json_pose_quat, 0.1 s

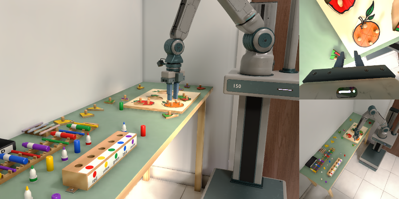R 314 -328 73, 0 0 -100, -93 37 0, 30. Base. Camera 1512 69 369, -89 -38 -24, -39 92 1
{"arm": {"position": [0.314, -0.328, 0.073], "rotation": [0.002, 0.559, -0.829, 0.001], "gripper": 0.030}, "base": [0.000, 0.000, 0.000]}

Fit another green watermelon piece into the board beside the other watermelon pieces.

{"arm": {"position": [0.364, -0.321, 0.071], "rotation": [0.002, 0.646, -0.763, 0.001]}}
